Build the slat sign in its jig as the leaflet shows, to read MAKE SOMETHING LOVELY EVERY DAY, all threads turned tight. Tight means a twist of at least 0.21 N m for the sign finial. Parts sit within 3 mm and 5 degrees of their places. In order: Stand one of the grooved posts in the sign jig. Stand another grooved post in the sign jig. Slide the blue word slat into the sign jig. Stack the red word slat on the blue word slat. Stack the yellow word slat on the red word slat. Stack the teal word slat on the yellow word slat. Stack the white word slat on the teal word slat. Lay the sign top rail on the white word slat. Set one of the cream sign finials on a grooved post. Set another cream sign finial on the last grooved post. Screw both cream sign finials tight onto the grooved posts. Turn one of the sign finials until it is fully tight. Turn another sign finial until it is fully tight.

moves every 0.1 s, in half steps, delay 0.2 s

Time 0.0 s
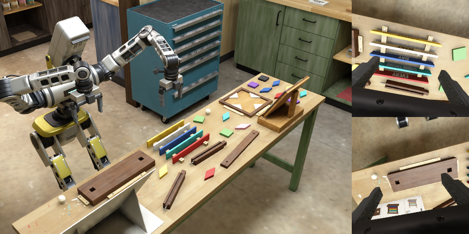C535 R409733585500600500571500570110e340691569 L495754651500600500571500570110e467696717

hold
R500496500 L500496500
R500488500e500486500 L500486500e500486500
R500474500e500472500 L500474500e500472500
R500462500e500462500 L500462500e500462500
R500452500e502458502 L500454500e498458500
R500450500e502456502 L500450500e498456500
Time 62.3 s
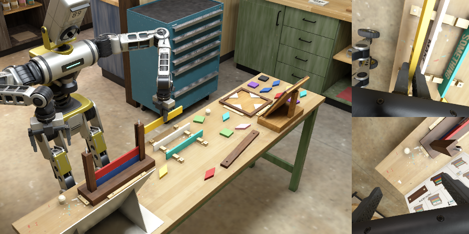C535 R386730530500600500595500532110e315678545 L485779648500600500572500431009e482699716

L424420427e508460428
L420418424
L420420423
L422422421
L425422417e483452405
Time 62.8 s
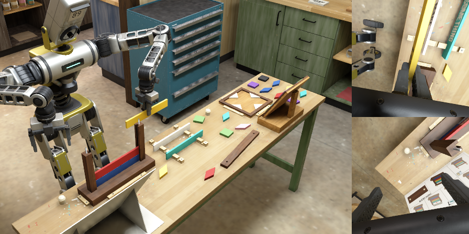C535 R386730530500600500595500532110e315678545 L465758630500600500572500431009e484688700

L430426410e471452398
L435434402e464460395
L442442393e456472394
L451450386e446482391
L459460381e439492396
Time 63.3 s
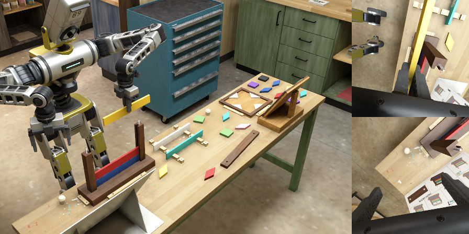C535 R386730530500600500595500532110e315678545 L445739606500600501572500431009e477677673

L469472384e435500402
L481494399e441512419
L489516420
L497532453
L502538482
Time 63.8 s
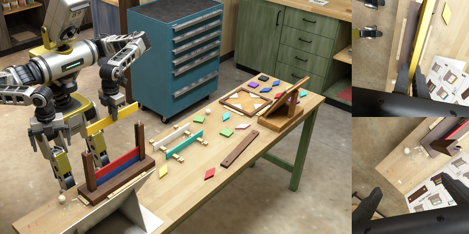C535 R386730530500600500595500532110e315678545 L436732576499600501572501431009e461675646

L504528498
L504514500
hold
L502502500
hold
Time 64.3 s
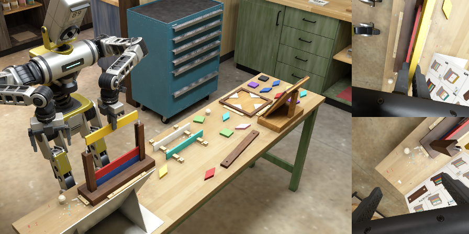C535 R386730530500600500595500532110e315678545 L436738572500600500572500431009e458680641

hold
L500514500
L500528500
L500536502
L502536500
L502528500
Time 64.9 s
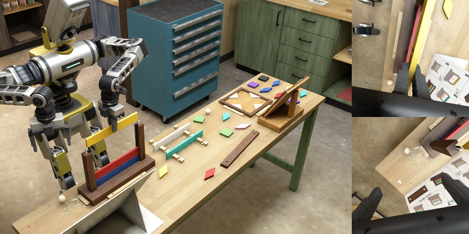C535 R386730530500600500595500532110e315678545 L436741572500600500572500431009e458682641

L500522500e498502498
L500526500
L498536500
L500556500
L500574500
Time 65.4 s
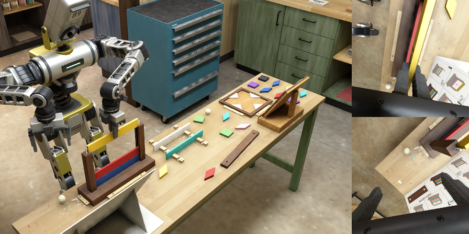C535 R386730530500600500595500532110e315678545 L436749572500600500572500431009e459685640

L500582500
L500580500
L500566500e495530491
L500550500
L500534500
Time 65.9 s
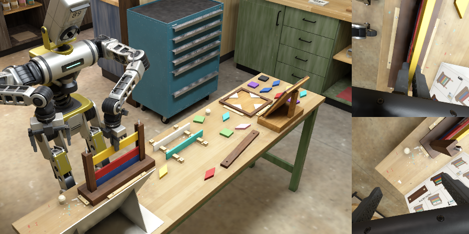C535 R386730530500600500595500532110e315678545 L436768572500600500572500431009e459696638

L500524500
L500512500
hold
hold
L500500500
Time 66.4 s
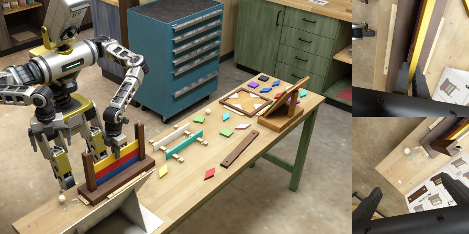C535 R386730530500600500595500532110e315678545 L436777572500600500572500431009e458700637

hold
hold
hold
L500500500500500500518
hold
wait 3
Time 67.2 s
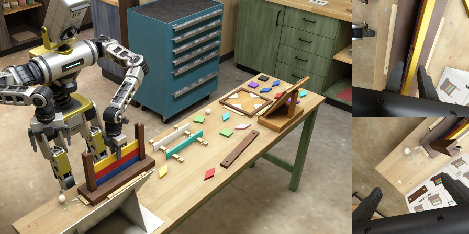C535 R386730530500600500595500532110e315678545 L436777572500600500572500431027e458700637

hold
L500478500
L500450500
L500418500
L502400500e503444510
L508400501e501444510
L520414502e503456512
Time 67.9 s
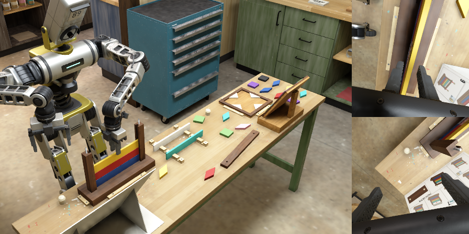C535 R386730530500600500595500532110e315678545 L436767572500600500572500431027e459695639

L550444504
L580470507
L607492518
L622504528
L624518544e541510545
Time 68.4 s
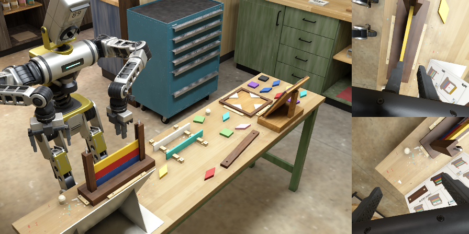C535 R386730530500600500595500532110e315678545 L446748573500600500572500431027e462685643

L618528558
L607540570
L594550579
L583560588e540520577
L574564593
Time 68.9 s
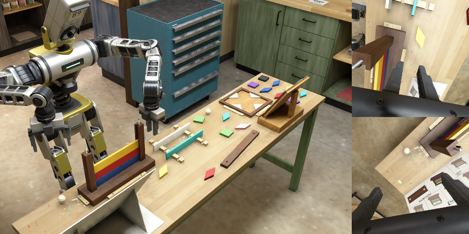C535 R386730530500600500595500532110e315678545 L478753586499600500572500431027e474690657

L570566594
L570566594
L568566594e517528566
L564564590e509522561
L554562575
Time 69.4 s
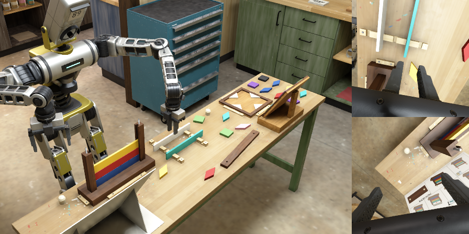C535 R386730530500600500595500532110e315678545 L499771610500600500572500431027e483697678

L542560557
L526554533
L512548515
L502528502
L500508500
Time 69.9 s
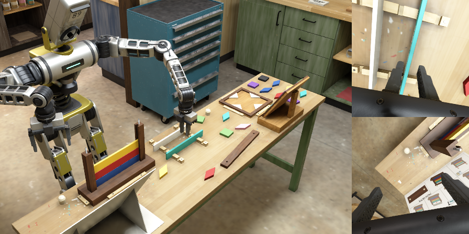C535 R386730530500600500595500532110e315678545 L512787628500600500572500431027e485705689

hold
hold
L500520500
L500542500
L500550500
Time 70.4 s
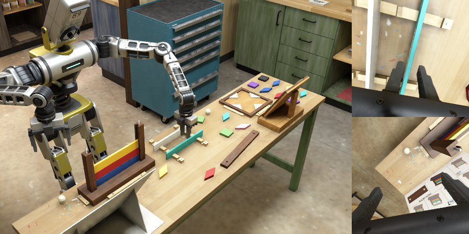C535 R386730530500600500595500532110e315678545 L513791629500600500572500431027e485707689

L500546498e496522479
L500540498
L500532500
L500516500
L500504500
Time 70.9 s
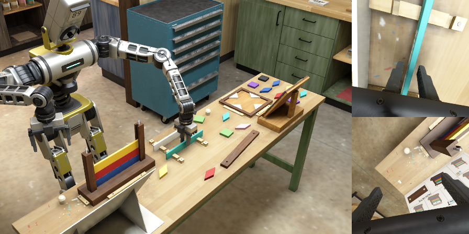C535 R386730530500600500595500532110e315678545 L513803628500600500572500431027e484713685

hold
L500500500500500500474
hold
hold
hold
hold
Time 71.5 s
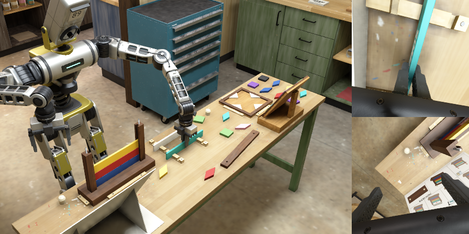C535 R386730530500600500595500532110e315678545 L513805628500600500572500431009e483714684

hold
L500476500
L500450500
L498422498
L493408493e506448521
L482404478e503446508
L466410462e501456490
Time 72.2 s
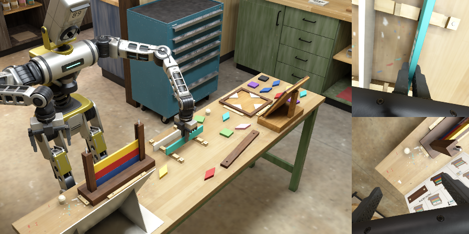C535 R386730530500600500595500532110e315678545 L512795628500600500572500431009e484709687

L450418444e497458475
L439422431
L432424424
L430420422
L430422424e481458437
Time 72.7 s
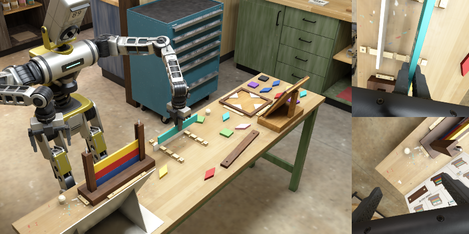C535 R386730530500600500595500532110e315678545 L502771617500600500572500431009e484696684

L430422422
L430422422
L426422423
L420428428
L409436431e455466435
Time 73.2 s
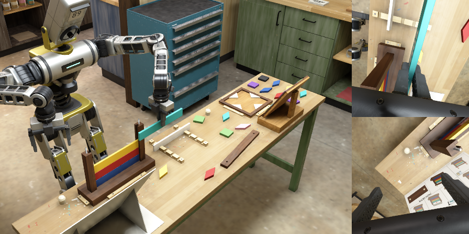C535 R386730530500600500595500532110e315678545 L483750596500600500572500431009e478686667

L400446438e451466438
L393456446e448472442
L390468455e452480448
L395480464e455486455
L410500474e462496461
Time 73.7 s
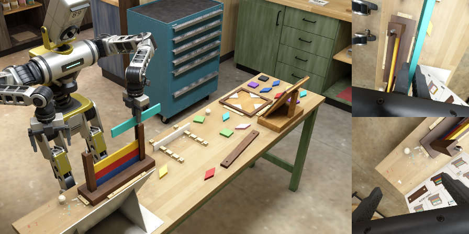C535 R386730530500600500595500532110e315678545 L454732577500600500572500431009e463677647

L432520482e473506471
L461532492
L486536498
L500526500
L502512500
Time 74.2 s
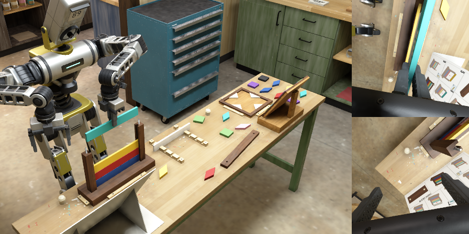C535 R386730530500600500595500532110e315678545 L436735572500600500572500431009e457678641

L500504500
hold
hold
hold
L500514500
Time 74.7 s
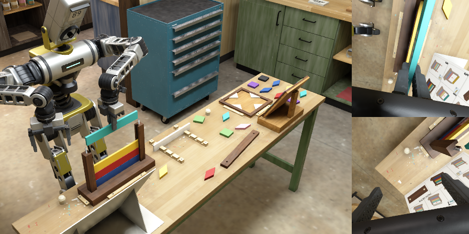C535 R386730530500600500595500532110e315678545 L435738572500600500572500431009e457680641

L500528500
L502536500
L500534498
L500526500
L500522500
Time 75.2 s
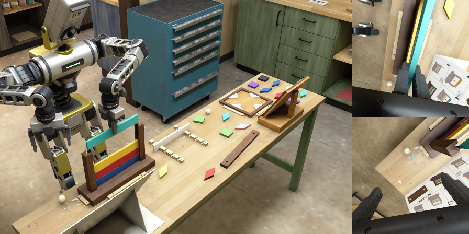C535 R386730530500600500595500532110e315678545 L436744572500600500572500431009e458682641

L500526500e500506498
L500536500
L500552500
L500568500
L500562500
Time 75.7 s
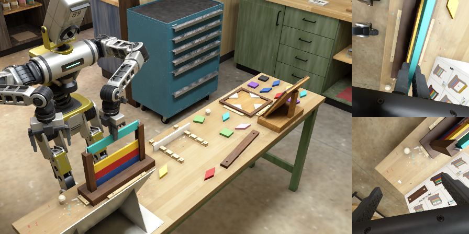C535 R386730530500600500595500532110e315678545 L436753572500600500572500431009e458685640

L500546500
L498532500
L500524500e496506496
L500514500
hold
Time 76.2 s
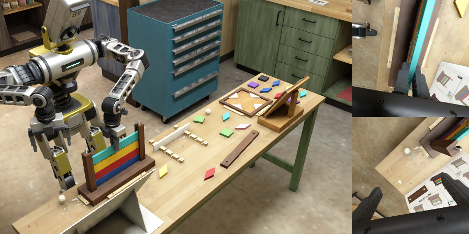C535 R386730530500600500595500532110e315678545 L435766572500600500572500431009e459694638

hold
hold
L500502500500500500518
hold
L500502500
hold
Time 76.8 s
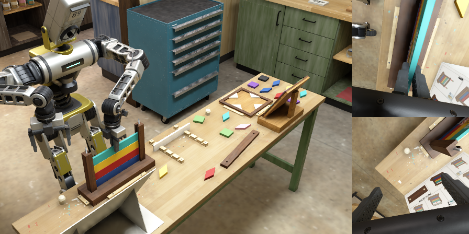C535 R386730530500600500595500532110e315678545 L436767572500600500572500431019e458693638

hold
hold
L500476500
L500448500
L502424502
L505416507
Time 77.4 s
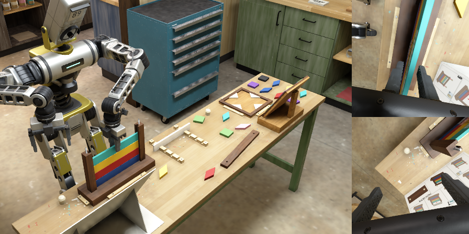C535 R386730530500600500595500532110e315678545 L436764572500600500572500431027e459693638

L520422522e515452528
L534432540
L552436560
L564436576
L574444589e551468596
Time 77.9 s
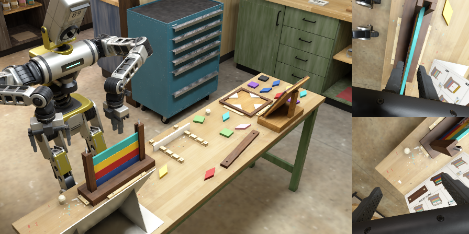C535 R386730530500600500595500532110e315678545 L441744578500600500572500431027e462681645

L580462598e547476602
L583494600e546500606
L583526600e542518605
L580552596e535532599
L574568589e526538590
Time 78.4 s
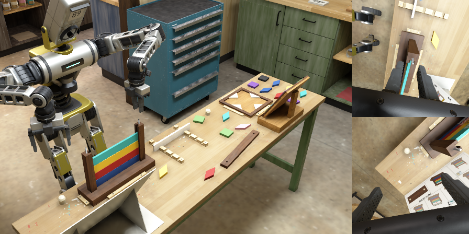C535 R386730530500600500595500532110e315678545 L462735603500600499572499431027e476676671

L569584582e519544581
L564592578e514548574
L558598573e509548563
L557602569e504544555
L555600567
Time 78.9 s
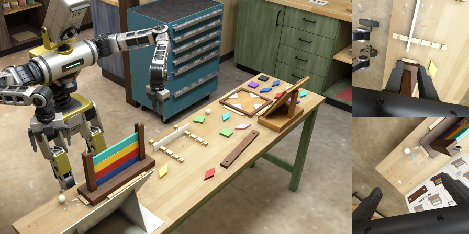C535 R386730530500600500595500532110e315678545 L481756626500600500572500431027e484686695

L553596562
L544588551
L532580538
L518566522
L507550511
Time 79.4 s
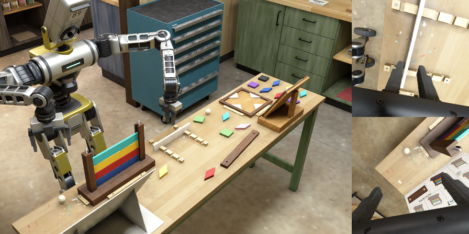C535 R386730530500600500595500532110e315678545 L495782642500600500572500431027e484698707

L504526502e503502490
L500508500e501494494
Le500498498
hold
L500504500
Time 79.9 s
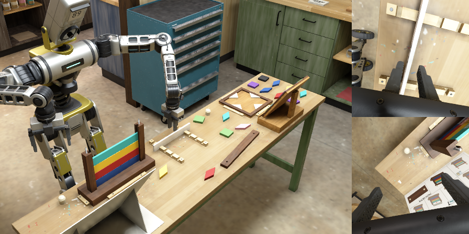C535 R386730530500600500595500532110e315678545 L497791644500600500572500431027e484702706

L500520500
L500538500
L500548500
L500548500
L500540500
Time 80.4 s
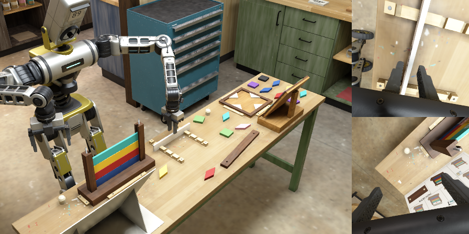C535 R386730530500600500595500532110e315678545 L497796644500600500572500431027e484704705

L500530500
L500516500
hold
hold
L500500500500500500474
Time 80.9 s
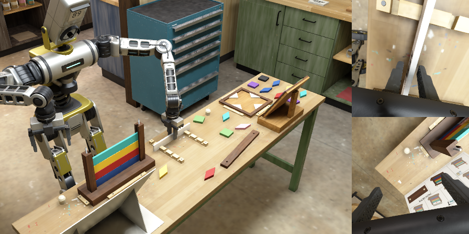C535 R386730530500600500595500532110e315678545 L497804644500600500572500431027e484709702

hold
hold
hold
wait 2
L500476500
L500450500
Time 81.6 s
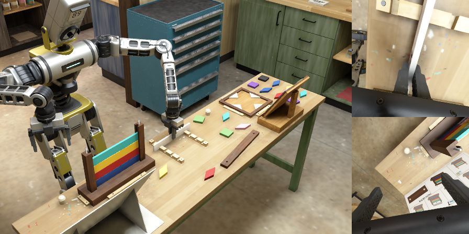C535 R386730530500600500595500532110e315678545 L497804644500600500572500431009e484709702

L500428500e500462518
L498416500
L492418499
L482430500
L464436498
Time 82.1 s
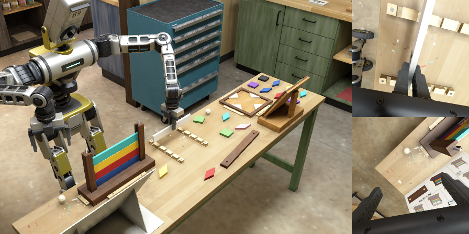C535 R386730530500600500595500532110e315678545 L496788644500600500572500431009e484702707

L445436492
L426430478
L413424466e501462476
L409426449
L408430439
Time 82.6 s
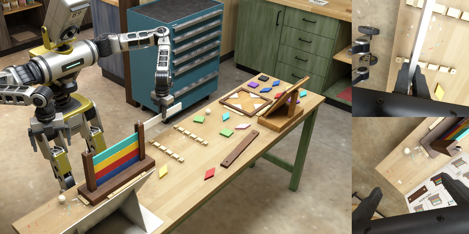C535 R386730530500600500595500532110e315678545 L482769641500600500572499431009e483695711

L409434431
L411436430
L414438426e487454406
L416438420
L426440411
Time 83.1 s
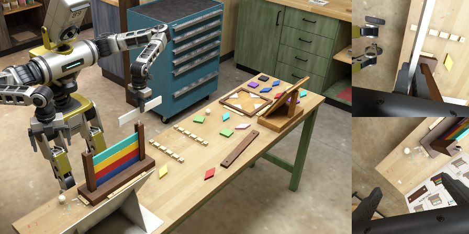C535 R386730530500600500595500532110e315678545 L457751624500600500572500431009e483685693

L434446404
L446452393e451474396
L459456387e443480397
L473464384e442494405
L484474390e439504413
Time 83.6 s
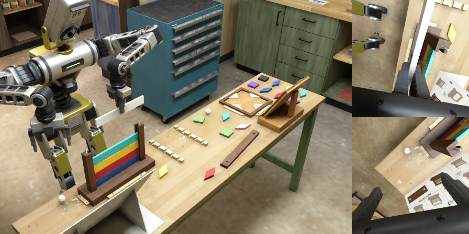C535 R386730530500600500595501532110e315678545 L439736598500600501572501431009e473675665

L495496405
L500514426
L503530456
L504536484
L504526498
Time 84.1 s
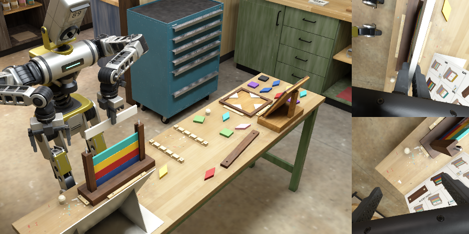C535 R386730530500600500595500532110e315678545 L435733573499600501572501431009e458677643

L504514500
hold
hold
hold
L502514500
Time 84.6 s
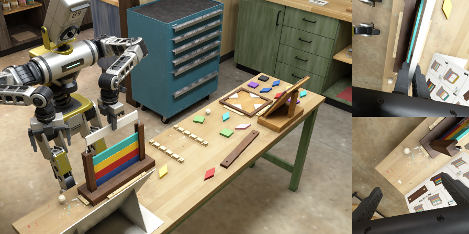C535 R386730530500600500595500532110e315678545 L435738572500600500572500431009e458680641

L502528500
L502534500
L502534500e500508496
L500528500e500506498
L498522500
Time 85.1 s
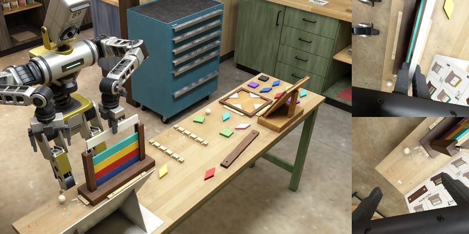C535 R386730530500600500595500532110e315678545 L436744572500600500572500431009e458683641

L500524500
L500528500
L500532500
L500534500
L500532500
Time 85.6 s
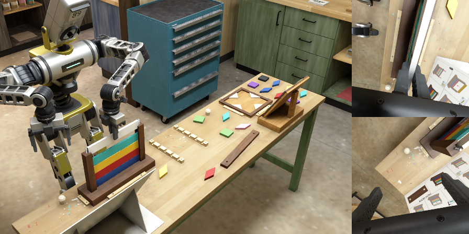C535 R386730530500600500595500532110e315678545 L436751572500600500572500431009e459686640

L500524500
L500512500
L500504500
hold
hold
L500500500
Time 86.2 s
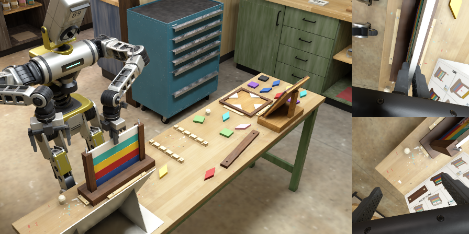C535 R386730530500600500595500532110e315678545 L436757572500600500572500431009e459689639

hold
hold
hold
L500500500
hold
hold
hold
L500500500500500500518
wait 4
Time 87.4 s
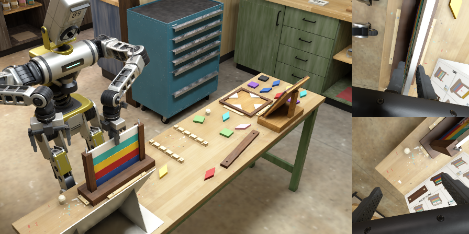C535 R386730530500600500595500532110e315678545 L436757572500600500572500431027e459689639

hold
L500486500
L500468500
L500452500
L500444500
L500450500
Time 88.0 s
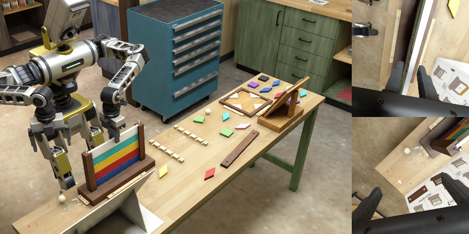C535 R386730530500600500595500532110e315678545 L436752572500600500572500431027e459688640

L500464500
L500480500
hold
L500500500
hold
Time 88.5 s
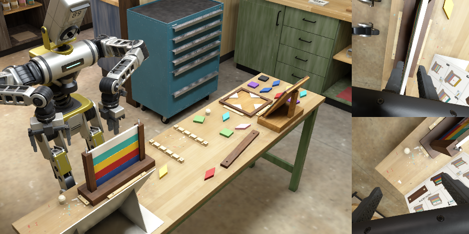C535 R386730530500600500595500532110e315678545 L436743572500600500572500431027e458683641

B501500500
B507500499
B519500497
B534500495
B546500494
B555500493
B560499492
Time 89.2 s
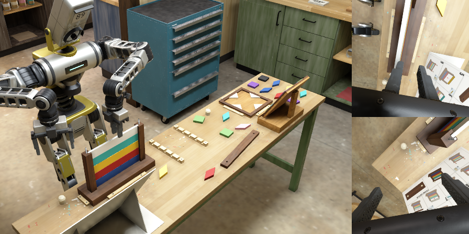C535 R392730524500600500595500531110e320678540 L442742565500600500572500430027e464683635

B561499492
B558500492
B553500493
B544500494
B532500496
